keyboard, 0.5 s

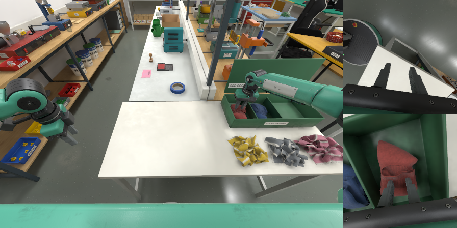R 417 578 561, 0 100 0, -100 0 6, 26. L -374 434 263, 0 100 1, -38 -1 93, 40. Base. Head 0 49. Camera 630, 0 75 66, 100 0 0

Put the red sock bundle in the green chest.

R> f9 s16
